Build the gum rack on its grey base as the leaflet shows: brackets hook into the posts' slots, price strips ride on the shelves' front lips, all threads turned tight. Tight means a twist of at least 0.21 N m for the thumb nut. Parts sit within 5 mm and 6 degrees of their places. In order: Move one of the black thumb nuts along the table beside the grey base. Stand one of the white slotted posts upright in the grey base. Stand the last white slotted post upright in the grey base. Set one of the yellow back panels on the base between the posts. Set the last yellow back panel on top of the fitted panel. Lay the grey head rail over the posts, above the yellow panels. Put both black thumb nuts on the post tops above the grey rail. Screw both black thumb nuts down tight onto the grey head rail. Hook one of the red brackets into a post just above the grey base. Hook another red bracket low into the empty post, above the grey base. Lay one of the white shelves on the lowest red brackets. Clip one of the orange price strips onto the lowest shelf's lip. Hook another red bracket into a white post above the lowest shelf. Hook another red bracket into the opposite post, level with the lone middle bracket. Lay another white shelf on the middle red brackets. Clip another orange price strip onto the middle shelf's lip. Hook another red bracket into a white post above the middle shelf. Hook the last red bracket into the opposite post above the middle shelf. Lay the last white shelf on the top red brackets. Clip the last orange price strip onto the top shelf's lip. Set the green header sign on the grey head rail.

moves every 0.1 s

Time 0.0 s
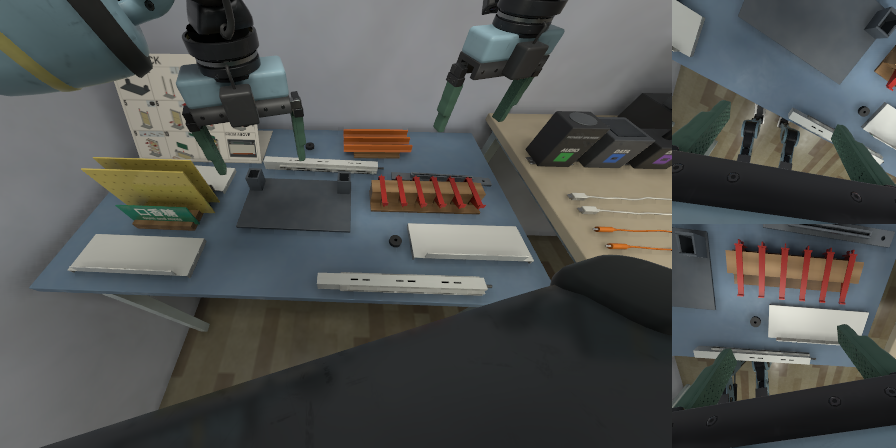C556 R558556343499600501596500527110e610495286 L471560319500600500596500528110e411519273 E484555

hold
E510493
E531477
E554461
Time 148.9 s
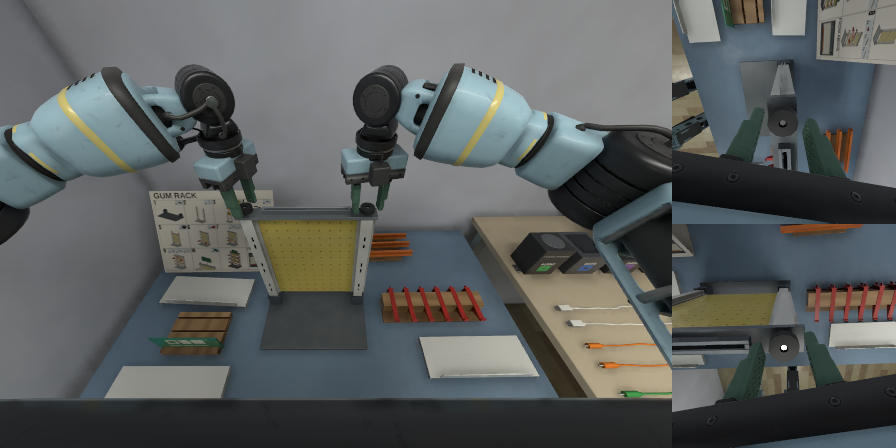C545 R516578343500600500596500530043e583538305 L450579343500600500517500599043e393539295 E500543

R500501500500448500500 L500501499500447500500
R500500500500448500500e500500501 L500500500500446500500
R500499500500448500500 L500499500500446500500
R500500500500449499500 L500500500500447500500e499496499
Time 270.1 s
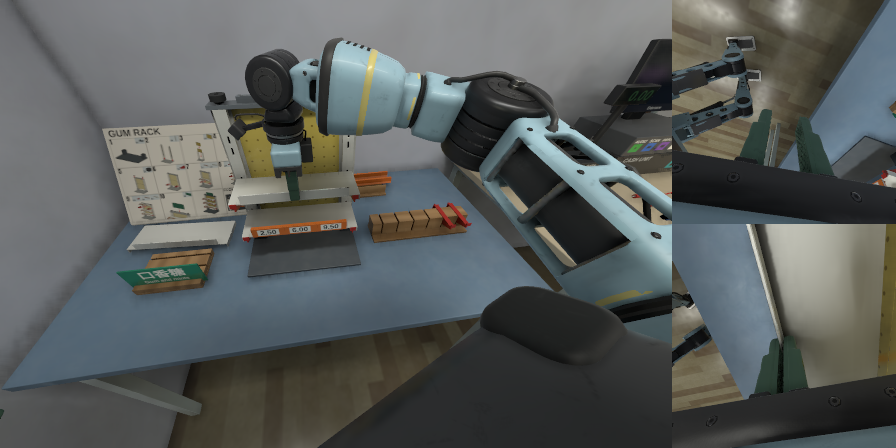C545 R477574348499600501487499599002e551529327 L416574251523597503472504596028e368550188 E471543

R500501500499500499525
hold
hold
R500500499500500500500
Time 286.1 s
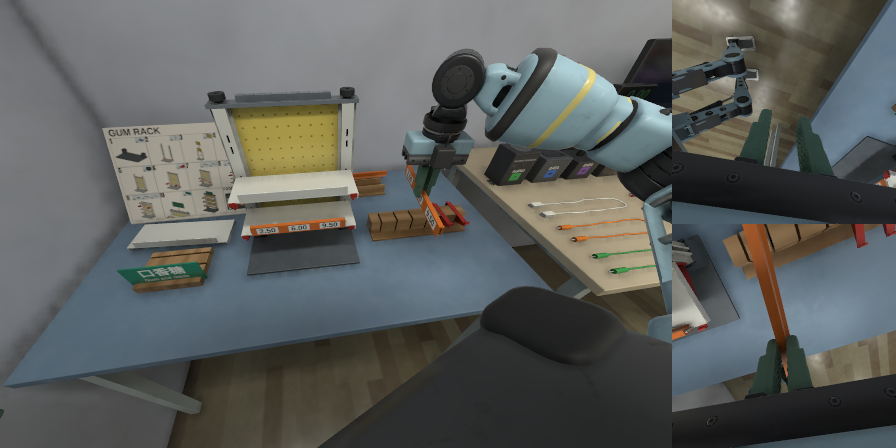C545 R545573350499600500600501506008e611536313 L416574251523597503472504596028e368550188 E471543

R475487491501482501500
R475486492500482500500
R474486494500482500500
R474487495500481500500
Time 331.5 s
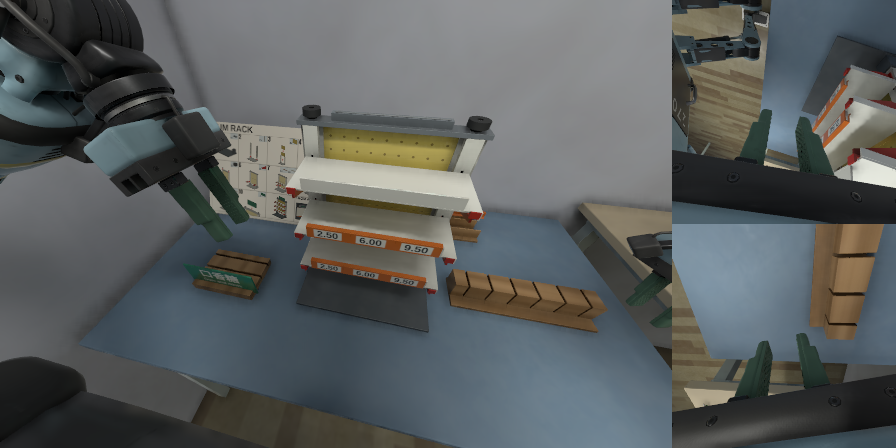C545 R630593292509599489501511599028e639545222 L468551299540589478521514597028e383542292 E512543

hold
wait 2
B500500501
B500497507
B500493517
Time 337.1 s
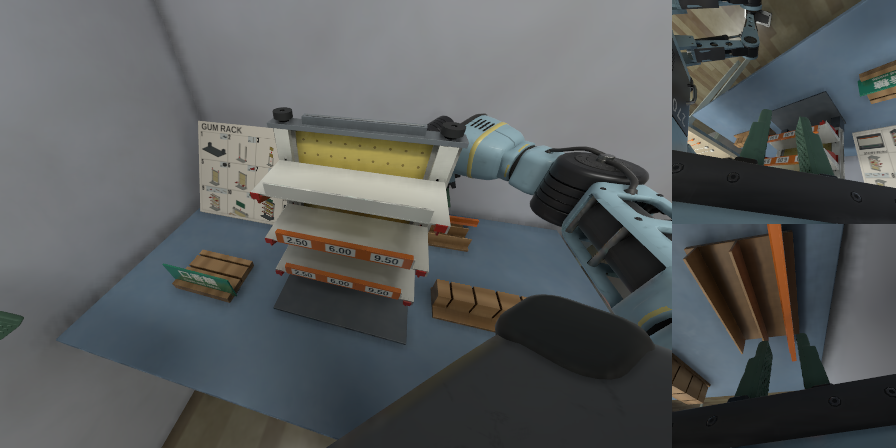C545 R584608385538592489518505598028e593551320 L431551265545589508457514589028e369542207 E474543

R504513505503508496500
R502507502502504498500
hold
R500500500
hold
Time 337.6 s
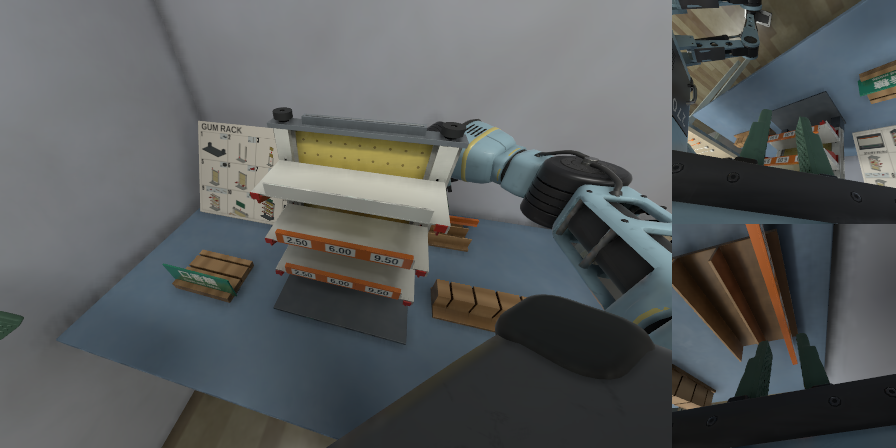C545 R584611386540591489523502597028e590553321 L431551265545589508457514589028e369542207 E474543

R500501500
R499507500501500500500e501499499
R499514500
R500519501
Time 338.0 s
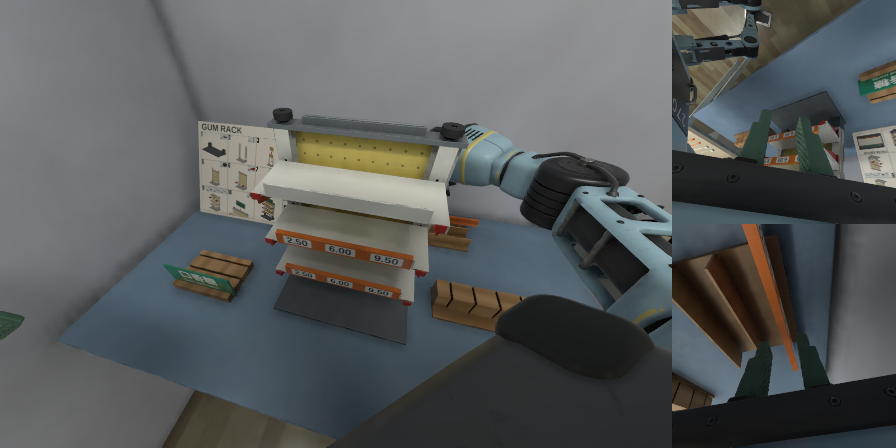C545 R584615386540591489523501597028e590553321 L431551265545589508457514589028e368542207 E474543

R500523500
R500519500
R500513500
hold
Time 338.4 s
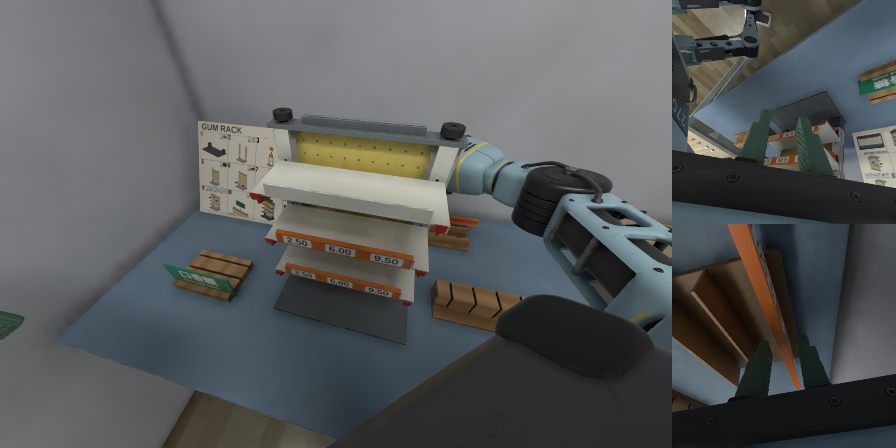C545 R584622386540591489523501597028e588557321 L431551265545589508457514589028e368542207 E474543

R500502500
hold
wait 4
R501500499
hold
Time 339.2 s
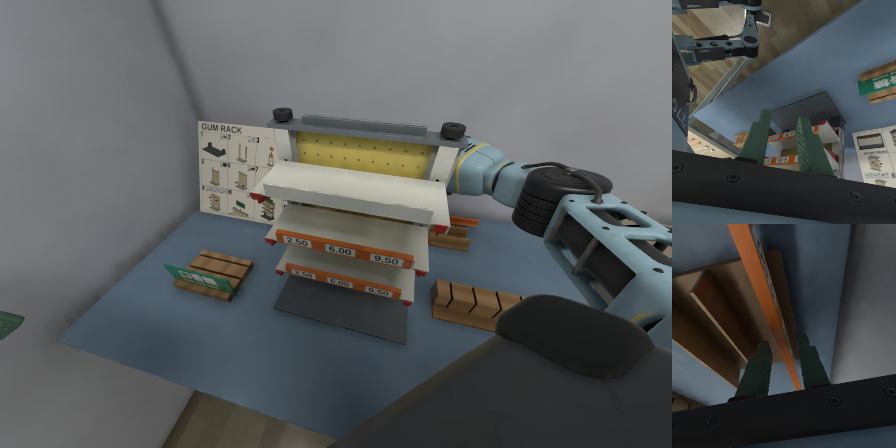C545 R584623386540591490523501597028e588557321 L431551265545589508457514589028e369542207 E474543

R500500500
hold
hold
R500500500500500500472
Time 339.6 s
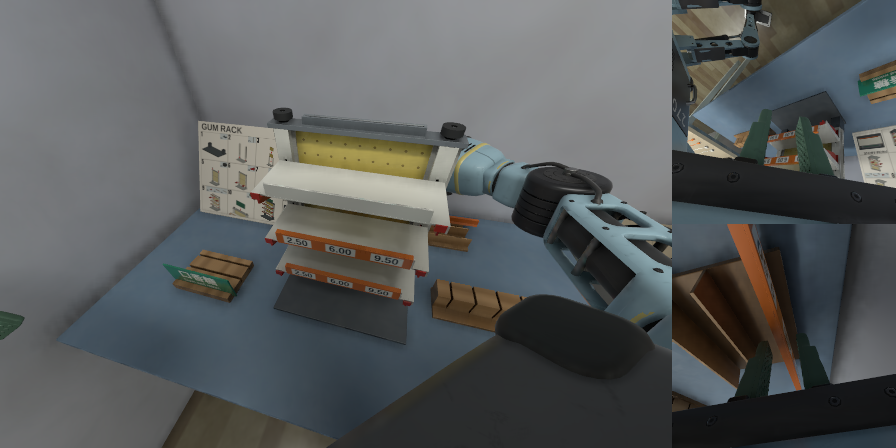C545 R584623386540591490523501597027e588557321 L431551265545589508457514589028e369542207 E474543

hold
hold
hold
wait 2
R500493500
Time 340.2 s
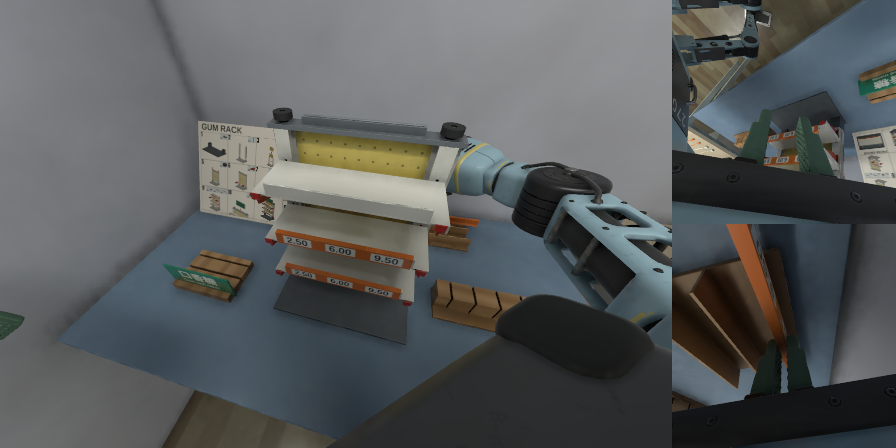C545 R584623386540591490523501597008e588557321 L431551265545589508457514589028e368542207 E474543

R500482500
R499474500500499500500
R497473500499496501500
R493473501498491503500
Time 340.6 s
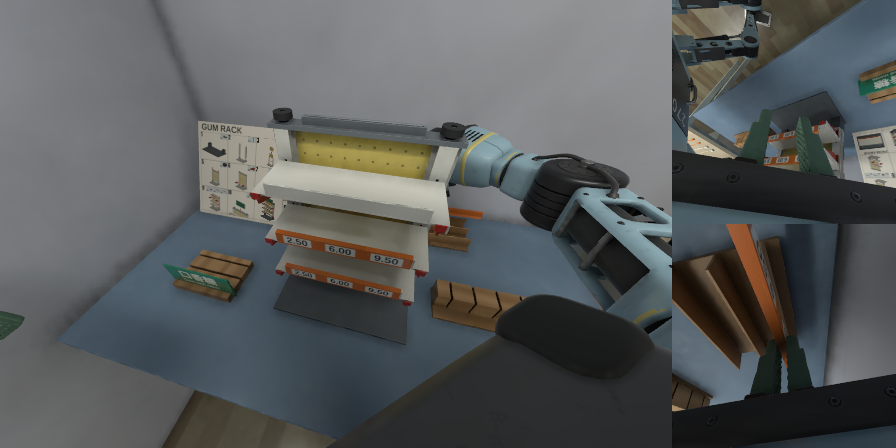C545 R584613386539591490520502598008e591553321 L431551265545589508457514589028e368542207 E474543

R487472501497486505500
R483472501497484506500
R481473501497483506500e502485501
R480473501497482505500
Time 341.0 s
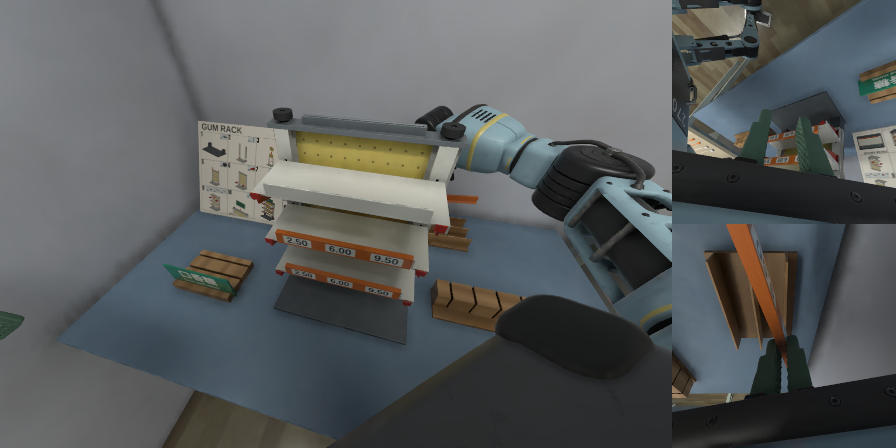C545 R577601387534594495497506600008e593548320 L431551265545589507457514589028e368542207 E474543

R478473500497482505500
R478474499497482506500
R478474499497482505500
R478474499498482505500
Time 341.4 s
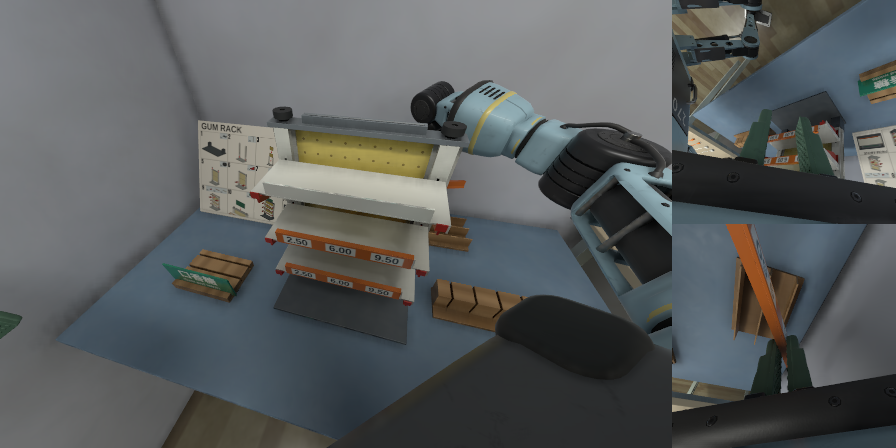C545 R569591386528596499473509596008e592543321 L431551265545589508457514589028e369542207 E474543

R477474499498482505500
R478475498498482504500
R478474498498482504500
R478474497499482504500
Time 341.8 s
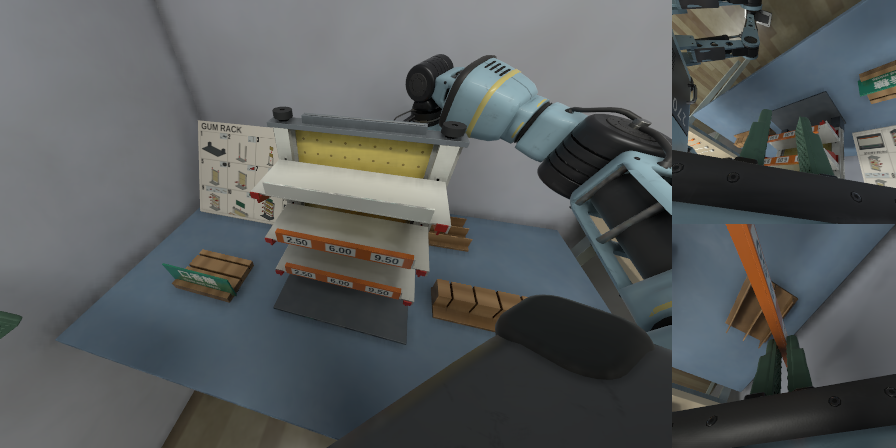C545 R558578386520598504444509582008e590538321 L431551265545589507457514589028e369542207 E474543

R477474497499482504500
R478474497499482504500e492487501
R478474496499482504500e493486500
R477474495500482504500
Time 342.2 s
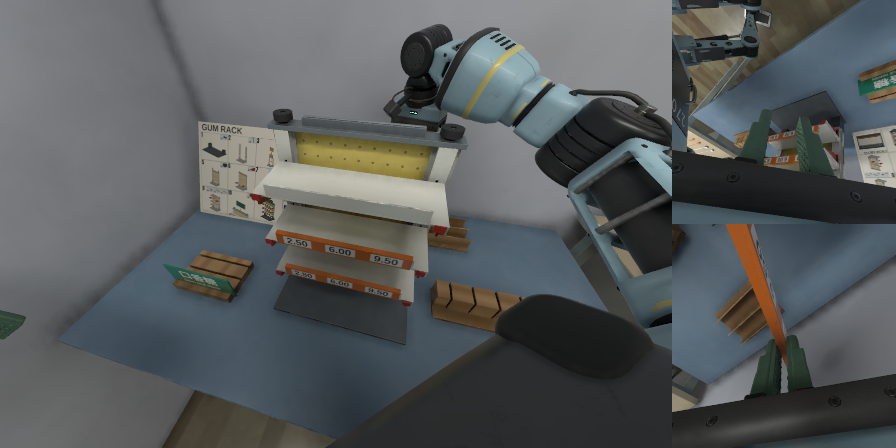C545 R548567384513599507423505564008e587534322 L431551265545589508457514589028e368543207 E474543

R477475494500481503500
R477474494500481503500
R477474494500482503500
R477474493500482503500
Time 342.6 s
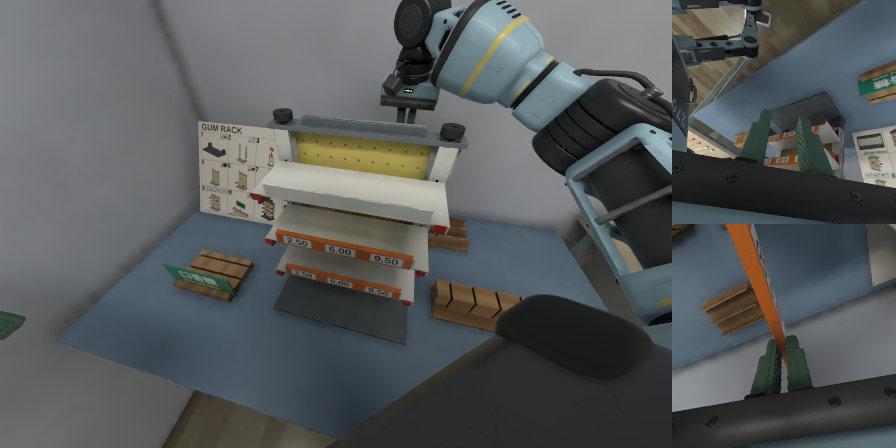C545 R538556382506599510408501540008e583529322 L431551265545589507457514589028e368543207 E474543

R477474492501481503500e492483498
R483480493501486503500e496483497
R492490496e500491497
R499498500500499501500
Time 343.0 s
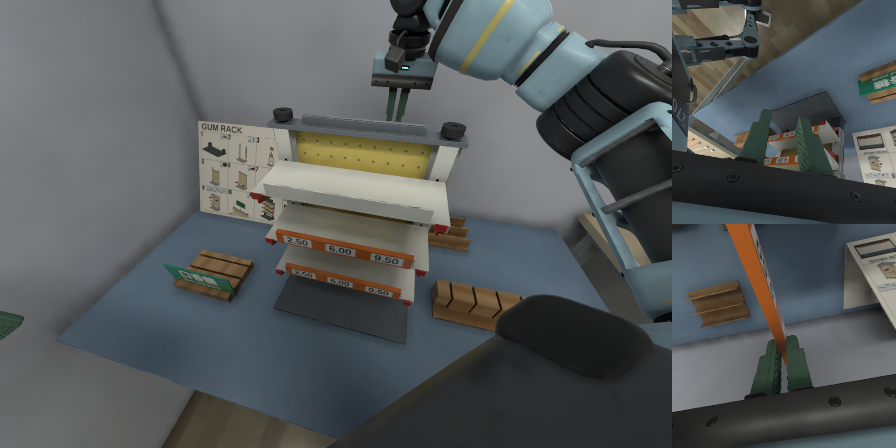C545 R531547379500599512402497521008e581523321 L431551265545589508457514589028e369542207 E474543

hold
hold
R490489495501492501500
R480478490501484502500
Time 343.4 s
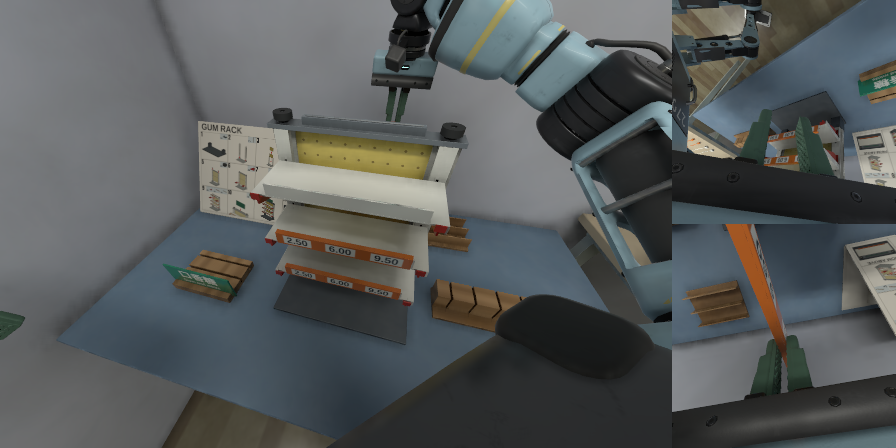C545 R530546378498599512401496516008e580523321 L431551265545589507457514589028e368542207 E474543

R476473488502481502500
R477474487502481502500
R478475486502482503500
R478475485502482503500
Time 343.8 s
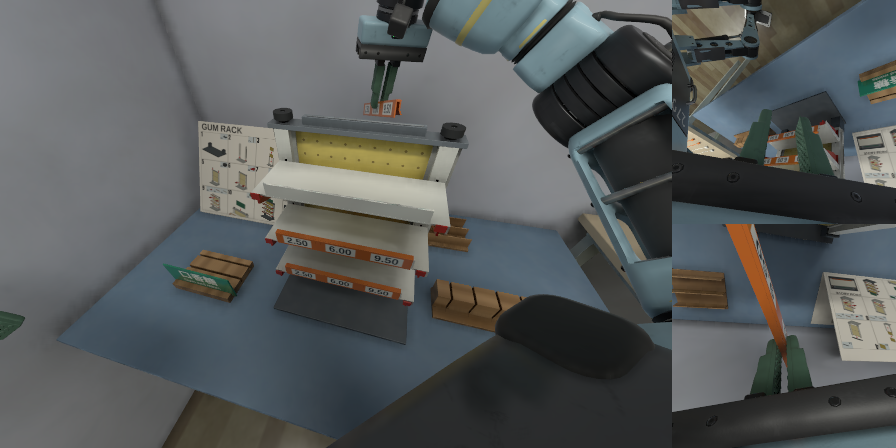C545 R521536373492599514401494491008e575518321 L431551265545589507457514589028e369542207 E474543

R478475483502481502500
R478475480503481502500
R479477478503482503500e495488496
R480478477503482503500
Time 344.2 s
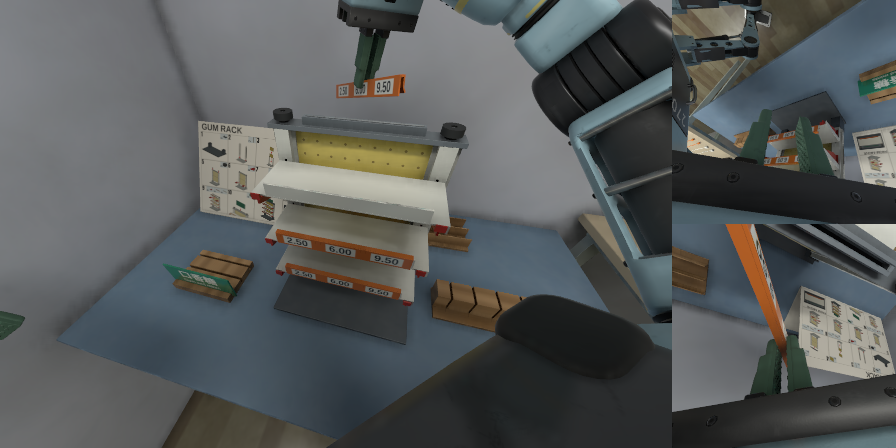C545 R510524364484598515409491460008e572513319 L431551265545589507457514589028e369542207 E474543

R481479475504482503500
R482480472504482502500
R484483469504482502500
R486486467504482502500
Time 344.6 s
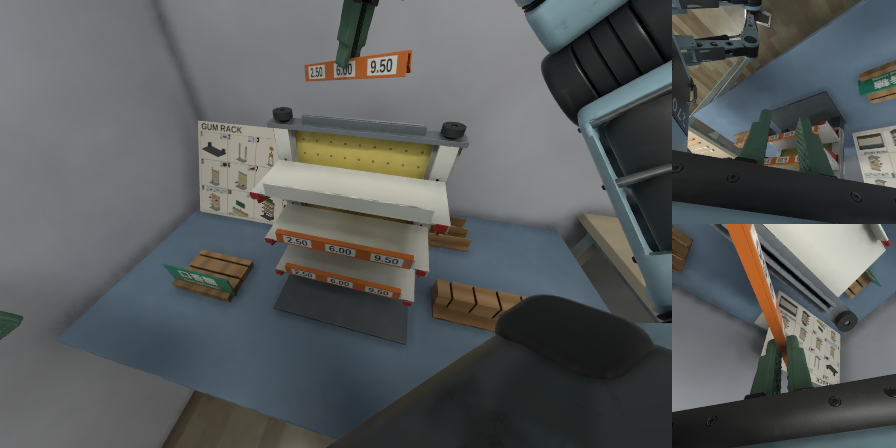C545 R503515352476596516423491436008e571510318 L431551265545589508457514589028e369542207 E474543

R488490464504481503500
R490494463505482503500e509499499
R493500462505482502500e512501499
R496504460505482502500
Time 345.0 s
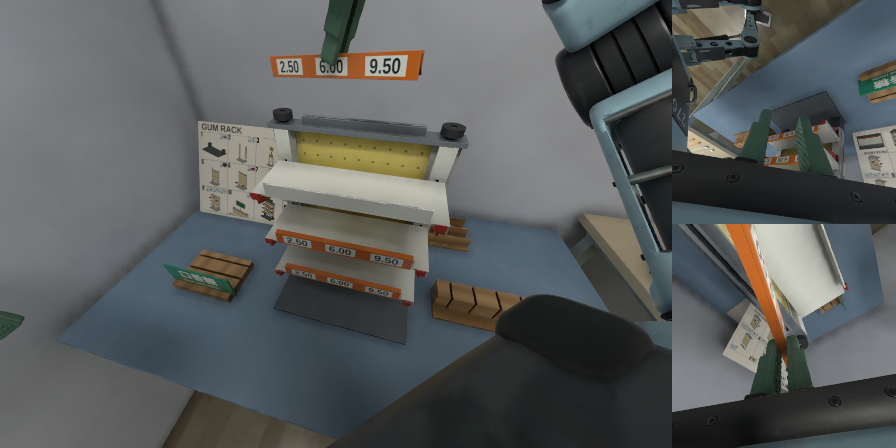C545 R498513336469594516444495417008e574510318 L431551265545589508457514589028e369542207 E474543

R499509462505482503500
R501513463506482503500
R503519465506483502500
R504524466506484502500e518514501
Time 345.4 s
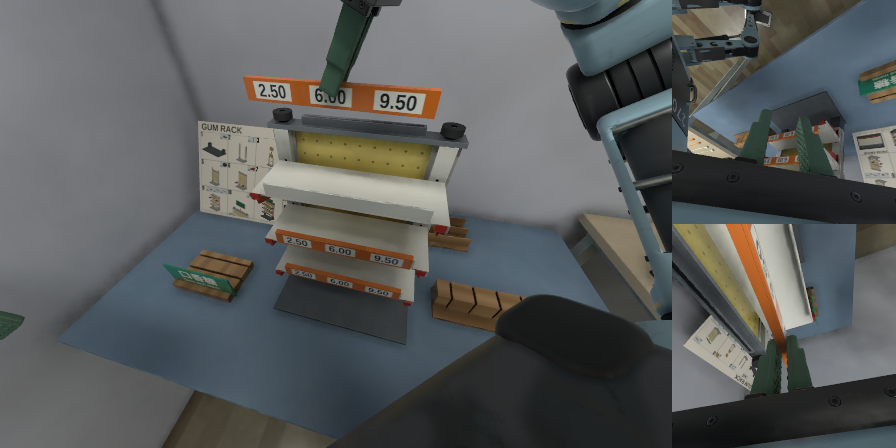C545 R499518320461591516468503405008e581515319 L431551265545589508457514589028e368542207 E474543

R506533469e520515500
R507540474499498500500
R506538485497501500500
R504530495
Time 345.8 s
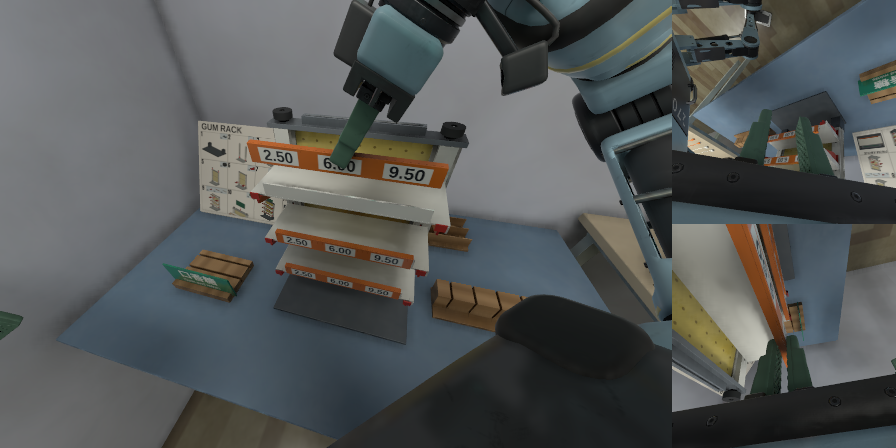C545 R501533309459590515474504403008e588522319 L431551265545589508457514589028e369542207 E474543

R503517500
R501507501
hold
hold
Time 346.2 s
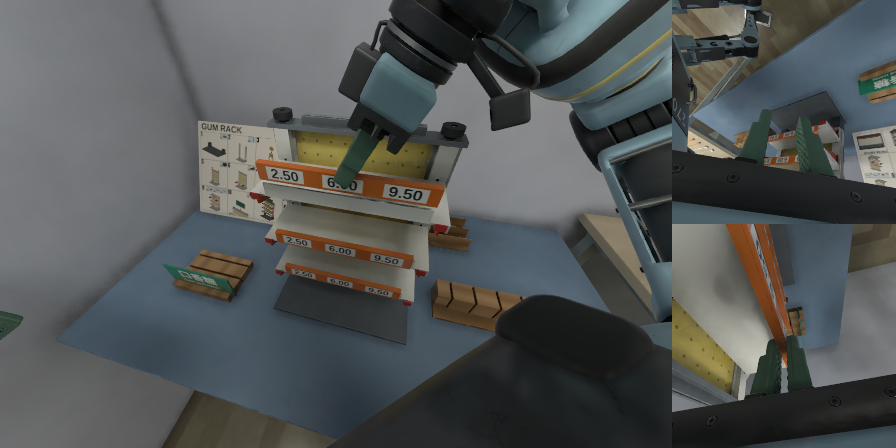C545 R502538309459590514474503403008e590525319 L431551265545589508457514589028e369542207 E474543

hold
R500503501
R499506501
R499509501
R500510501
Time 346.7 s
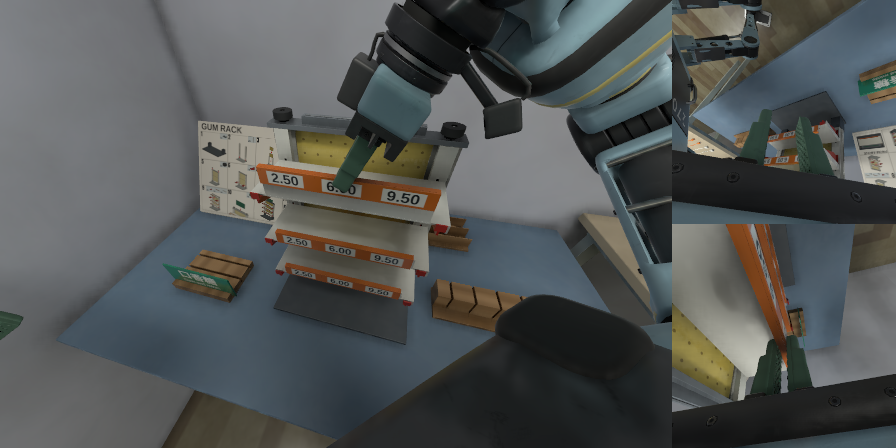C545 R501540309459590514474503403008e590527319 L431551265545589508457514589028e369542207 E474543

R501508502
R501506502
R501506502
R500506502
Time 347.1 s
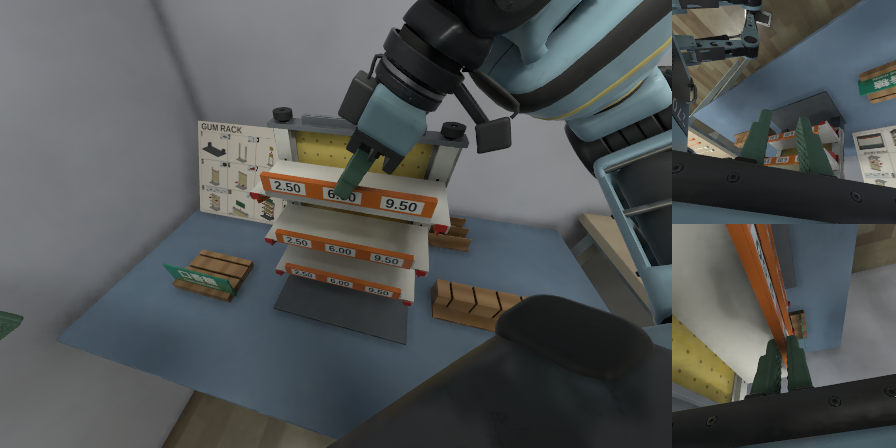C545 R502543310459590514474503403008e591529319 L431551265545589508457514589028e369542207 E474543

R500507502
R500508501e502501499
R500507500e503501499
R500505500e501500499
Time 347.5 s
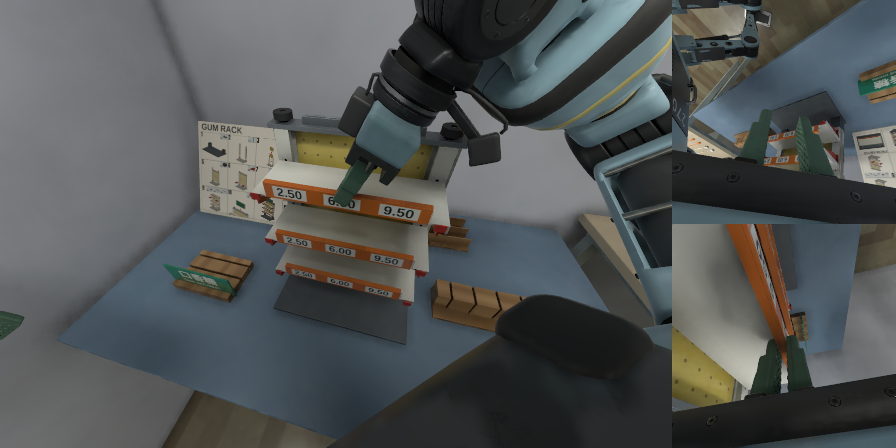C545 R502547311459590514474503404008e592530319 L431551265545589508457514589028e369542207 E474543

hold
hold
hold
R500503501500500500520
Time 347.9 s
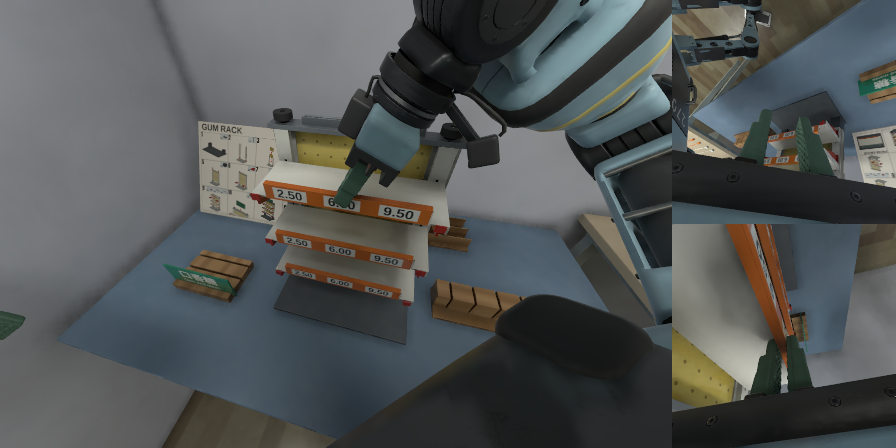C545 R502547311459590514474503404008e592530319 L431551265545589508457514589028e369543207 E474543

hold
R500501500
hold
R503493498 L495506496
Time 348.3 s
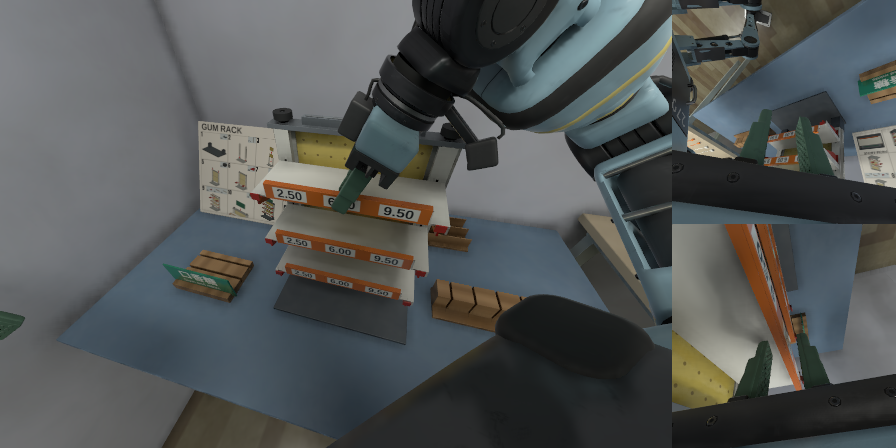C545 R502547311460590514474503404028e592530319 L431551265545589508457514589028e368543207 E474543

R507483497 L486516490501500500500
R514474494499500500500 L477525484502500500500
R522470490497500501500 L471530479503500501500
R531472488496500501500 L468533477503500501500
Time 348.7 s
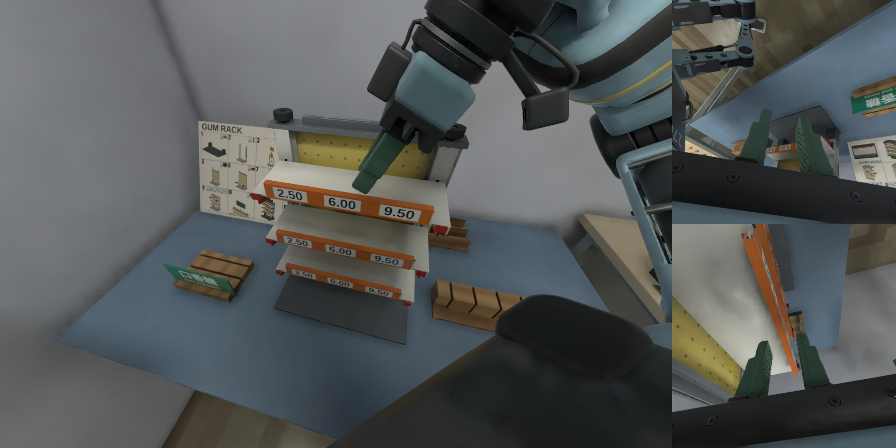C545 R510536307458590512474500404028e596527317 L421563257545589511457511590028e366547192 E474543

R538477486495500501500 L468534477503500501500
R537481486495500500500 L468534478503500501500
R531485489496500500500e522498486 L468534478503500501500
R520491493497500500500e516498489 L467534477502500501500
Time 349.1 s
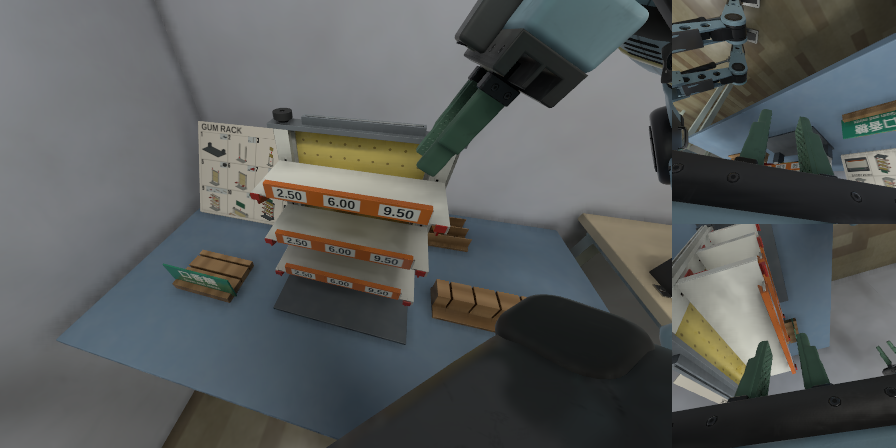C545 R524529302457590506474494404028e607526311 L406578247544589515457506590028e368547168 E474543

R509496497 L467534477502500501500
L468534478503500501500
L469535479503500501500
L473531481502500501500
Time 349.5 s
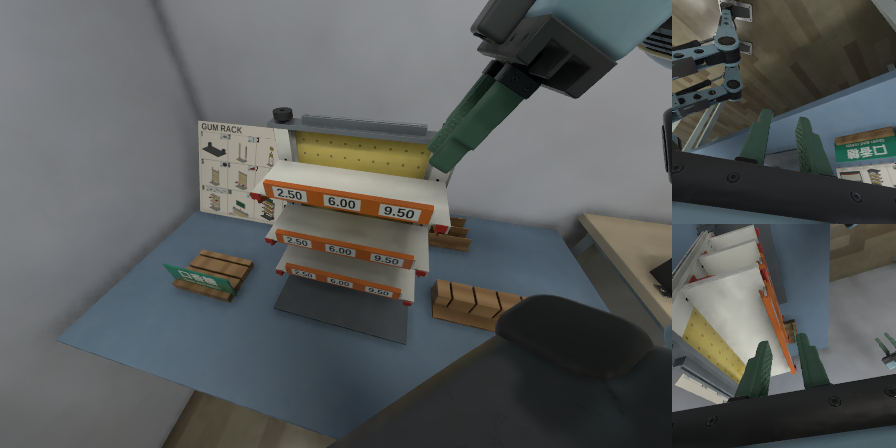C545 R525528302458590506474494404028e609526310 L393592238543589518457502590028e374541152 E474543

L478525485502500501500
L486517490
hold
L499501500
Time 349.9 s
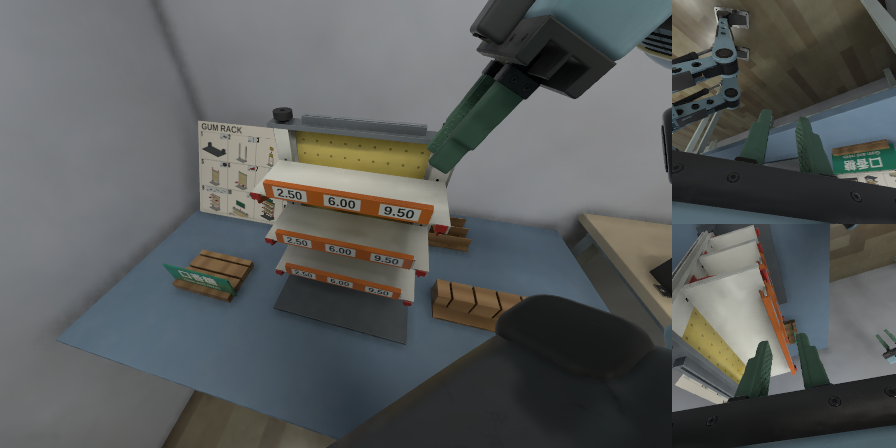C545 R525528302458590506474494404028e609526310 L388598234542589520457501590028e376538148 E474543

hold
L500500500
B501501497
B502503488
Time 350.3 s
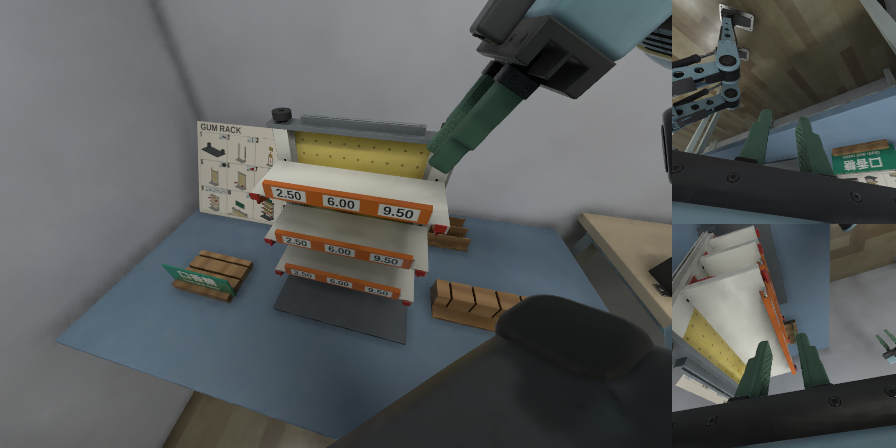C545 R525528302458590506474494404028e608526310 L388598234542589520457500590028e376538148 E474543

B505505476
B508507464
B510509453
B512511442
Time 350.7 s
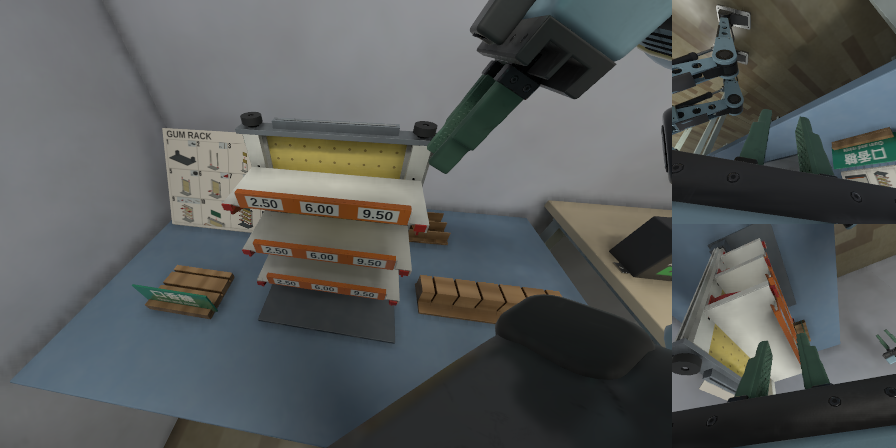C545 R525528302458590506474494404028e607526312 L388598234542589519457501590028e378538145 E474543

B514512435
B515513429
B516513425
B517514424
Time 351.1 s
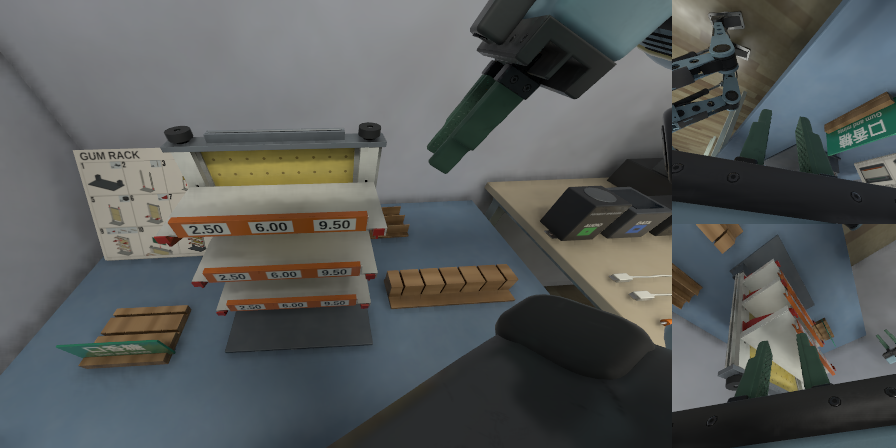C545 R525528302458590506474494404028e606526312 L388598234542589519457501590028e379539144 E474543

B517514424
B516513427
B514512432
B513511439
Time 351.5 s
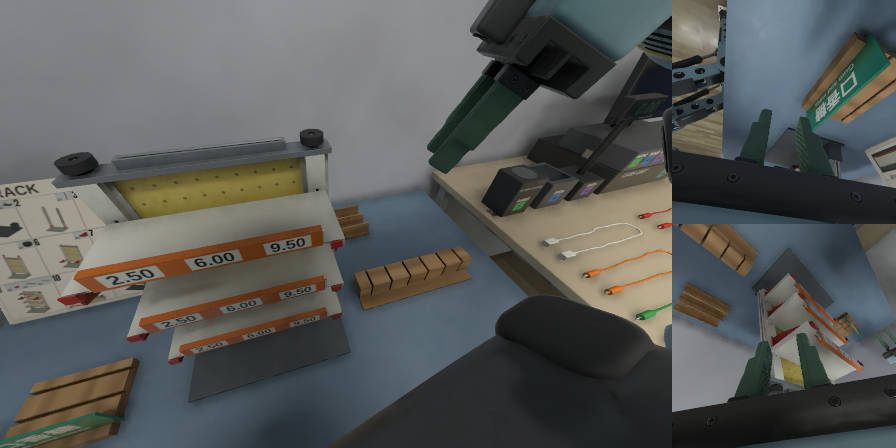C545 R525528302458590506474494404028e607526312 L388598234542589519457501590028e378539145 E474543

B511510447
B509508458
B506506469
B504504482
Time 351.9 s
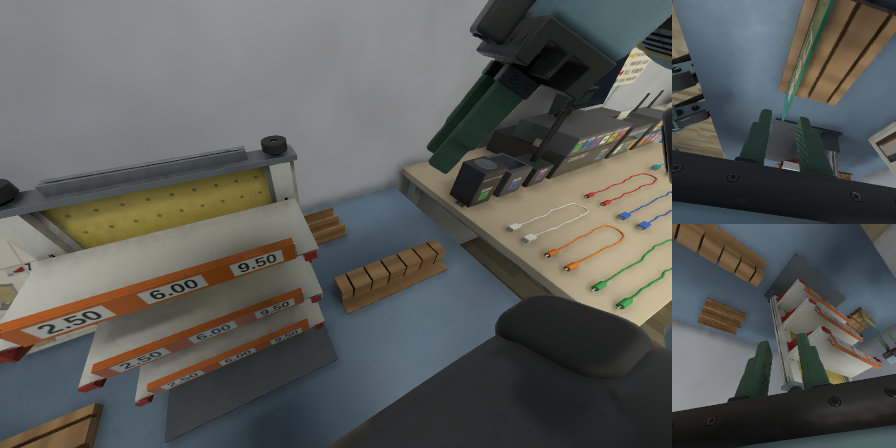C545 R525528302458590505474494404028e608526310 L388598234542589519457501590028e377539147 E474543

hold
hold
hold
hold
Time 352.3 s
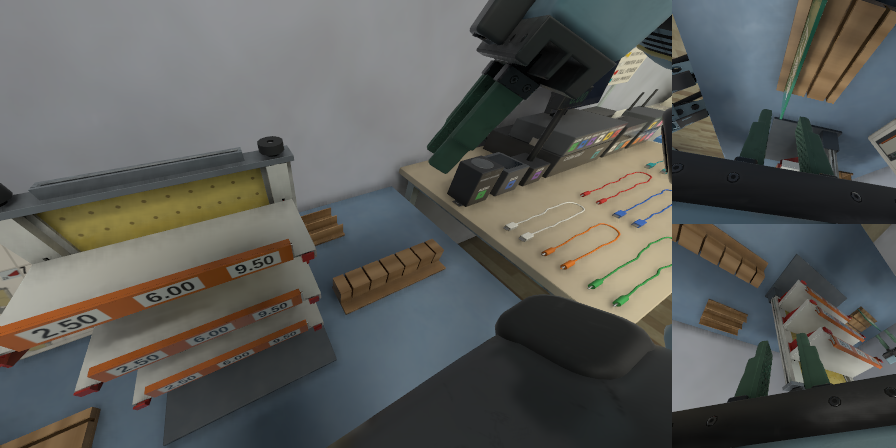C545 R525528302458590506474494404028e608526310 L388598234542589519457501590028e376538148 E474543

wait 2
E511500
E536500
E570500
E602500
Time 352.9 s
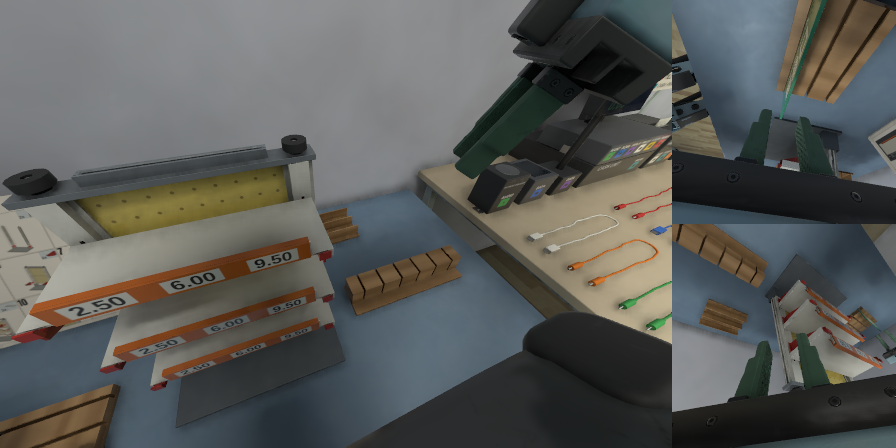C545 R531528299458590509466494406028e615526301 L389598243543589516464501593028e370538158 E479543

E626500
E636500
E630500
E610500
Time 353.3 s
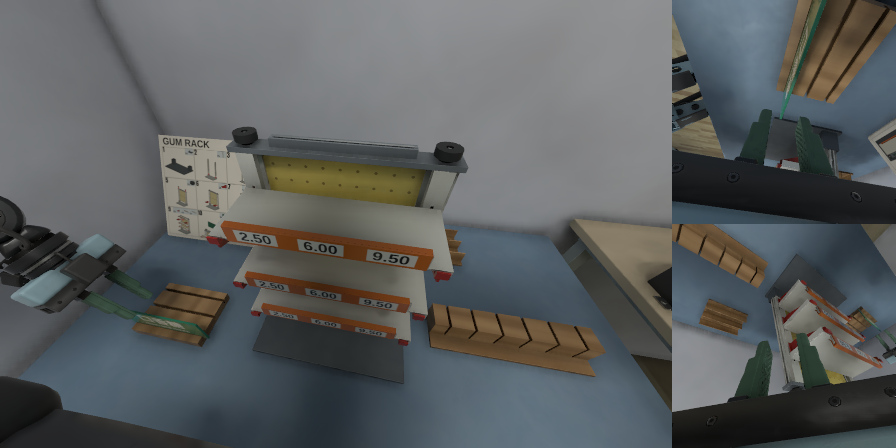C545 R565528270470590531419494441028e635526224 L416598303545589489523501597028e353538243 E513543

E578500
hold
hold
hold
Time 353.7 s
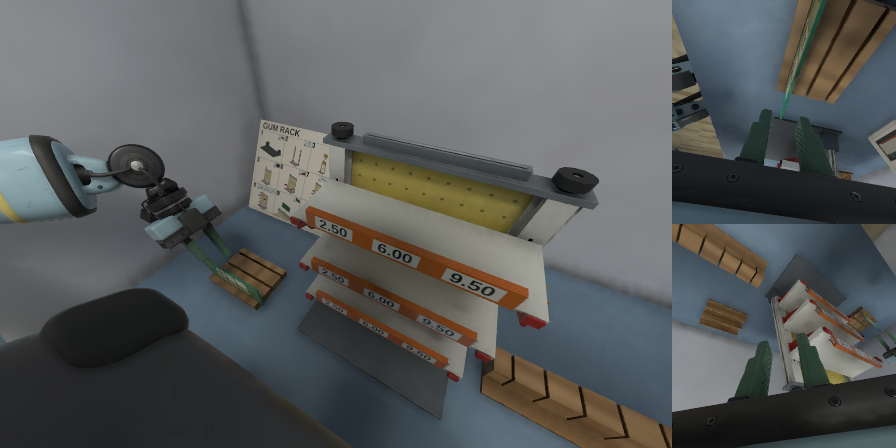C545 R574528251479590537407494464028e629526189 L438598322540589478547501588028e362538281 E528543

hold
hold
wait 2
L499505501
L498510503500501500500
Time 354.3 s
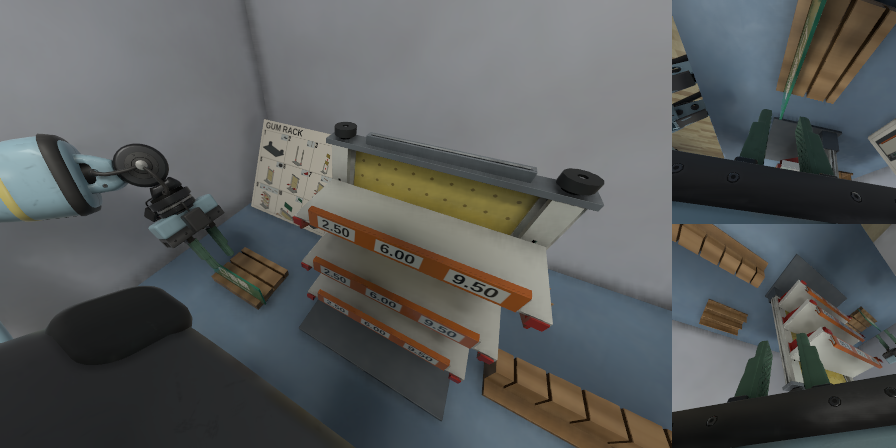C545 R574528250480590538406494465028e629526187 L439599323540589477548500587028e362539283 E529543

L497514505499501500500
L497517505499501500500
L498519504499501500500
L498520503
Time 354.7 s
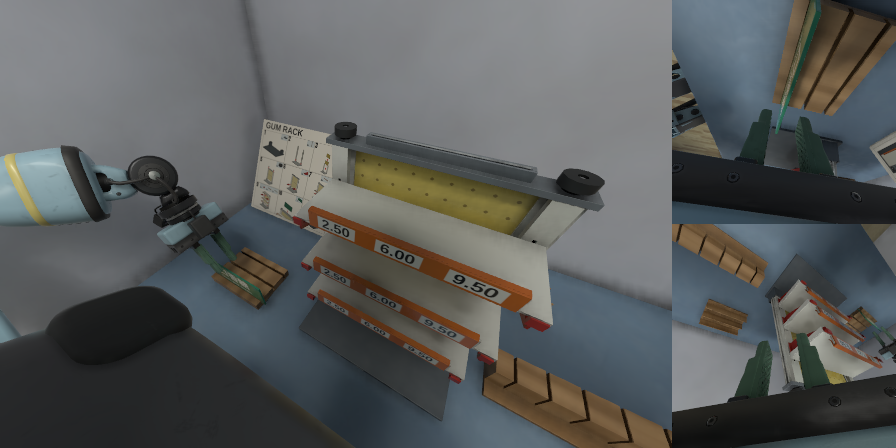C545 R574528250480590538406494465028e629526187 L438606325540588475550502587028e364541285 E529544

L499521501
L500519501
L500515500
L500509500
